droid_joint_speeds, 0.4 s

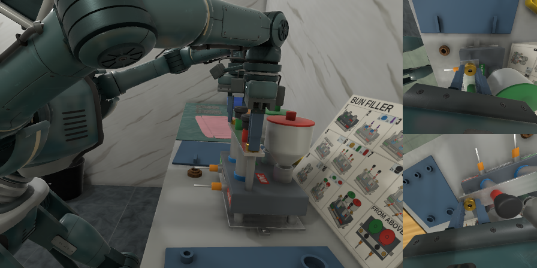R joints 123 24 -110 76 -60 93 54, 511 -127 184, -1 0 -100, 11 99 0, 26. L joints 114 23 -95 76 -70 99 -52, 508 102 184, 1 0 -100, 96 -28 1, 25. Torso joints 242. Base. Camera 394 -633 330, 2 97 -26, 100 -1 5

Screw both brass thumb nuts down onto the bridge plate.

[0.00, 0.00, 0.00, 0.00, 0.00, 0.00, 0.00, 0.81, -0.09, 0.00, 0.14, -0.01, -0.10, 0.09, -1.26, 0.81, 0.000, 0.000, 0.000, 0.000]
